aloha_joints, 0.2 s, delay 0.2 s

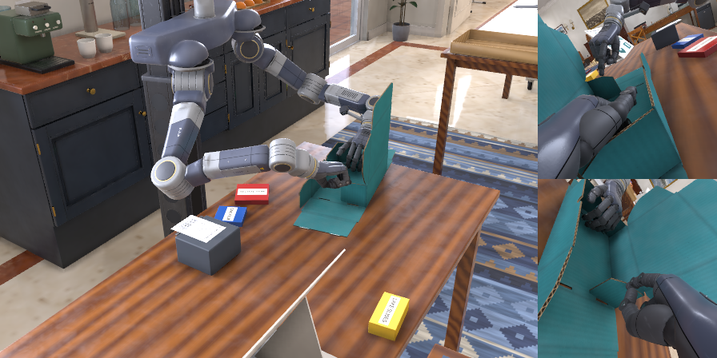R joints 74 55 -74 91 91 -61 -66, 526 -269 825, 38 10 -92, 42 87 27, 0, tips 33 78 94, 29 110 121, 5 40 64, -10 38 59, -22 37 54. L joints 29 54 -68 61 109 -71 -68, 502 7 770, -18 -41 -89, -10 91 -40, 0, tips 60 -93 84, 23 -58 116, 5 -61 121, -12 -57 115, -31 -56 103. Torso joints 461. Base. Camera 820 -1570 1596, -31 82 -48, 94 34 -3
[0.504, 0.935, -1.194, 1.069, 1.905, -1.248, -1.182, 0.00, 0.060, -0.093, 0.084, 0.023, -0.058, 0.116, 0.005, -0.061, 0.121, -0.012, -0.057, 0.115, -0.031, -0.056, 0.103, 1.296, 0.960, -1.297, 1.588, 1.586, -1.067, -1.146, 0.00, 0.033, 0.078, 0.094, 0.029, 0.110, 0.121, 0.005, 0.040, 0.064, -0.010, 0.038, 0.059, -0.022, 0.037, 0.054, 0.461, 0.000, 0.000, 0.000]

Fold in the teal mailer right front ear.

[0.489, 0.929, -1.204, 1.037, 1.897, -1.252, -1.184, 0.00, 0.060, -0.093, 0.084, 0.023, -0.058, 0.116, 0.005, -0.060, 0.123, -0.012, -0.056, 0.117, -0.032, -0.056, 0.103, 1.460, 1.050, -1.232, 1.552, 1.826, -1.411, -1.214, 0.00, 0.034, 0.078, 0.095, 0.029, 0.110, 0.121, 0.005, 0.040, 0.064, -0.010, 0.038, 0.059, -0.022, 0.037, 0.054, 0.458, 0.000, 0.000, 0.000]
